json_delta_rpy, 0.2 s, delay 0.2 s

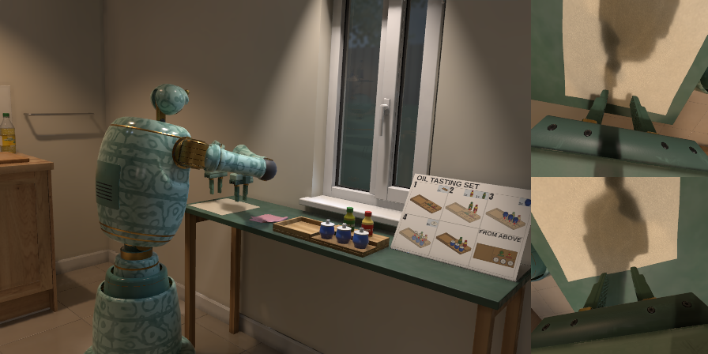R 514 -70 838, 0 0 -100, 100 -2 0, 39. L 518 116 842, 1 0 -100, -100 1 -1, 39. Base. Camera -967 -1604 1314, 72 67 -17, 69 -73 3

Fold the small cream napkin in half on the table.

{}
